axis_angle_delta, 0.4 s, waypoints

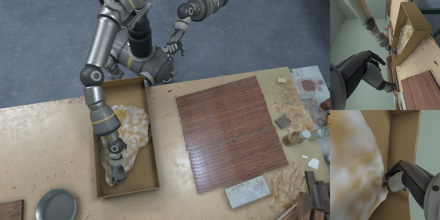R 508 -791 16, -16 -66 -73, 97 -24 0, 0, tips 7 38 102, 15 42 104, 5 38 52, -9 36 47, -18 35 42. L 424 -173 226, 65 -43 -62, 36 90 -24, 39, tips 13 -4 104, 13 -74 105, 5 -37 62, -8 -34 55, -18 -33 50. Camera 705 -681 1123, -18 27 -95, 81 58 1

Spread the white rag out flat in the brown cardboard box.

right position: 0.0 0.0 0.0; rotation: -0.60 0.28 -0.75 0.1; thumb: 0.8 1.2 -0.4; index: 0.2 -1.2 -0.4; middle: 0.0 0.0 0.0; ring: 0.0 -0.1 0.1; little: 0.1 -0.1 0.1
left position: 0.0 0.0 0.0; gripper: 3.9; thumb: 0.0 0.0 0.0; middle: -0.1 0.0 0.0; little: -0.1 0.0 0.0
